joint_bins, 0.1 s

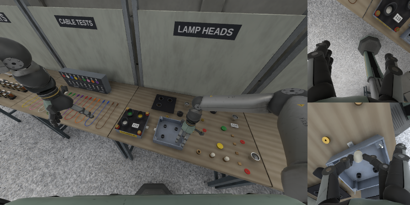R joints 87 41 -118 101 -61 -8 8, 479 -232 108, -1 0 -100, -78 63 1, 18, tips 0 -20 145, 23 89 140, 0 15 146, -23 86 142. L joints 149 63 -142 121 -81 22 -122, 425 381 390, -1 0 -100, 17 -98 0, 126, tips 0 76 145, 23 -74 147, 0 -74 147, -23 -74 147. Torso joints 924. Base. Camera 137 0 801, 69 -1 -73, -1 -100 0

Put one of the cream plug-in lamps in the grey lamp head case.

128 114 127 113 129 135 121 6 128 128 128 128 128 128 128 128 128 128 128 128 127 128 128 128 128 127 128 255 128 128 128 128 128 128 128 128 128 128 128 128 129 128 128 128
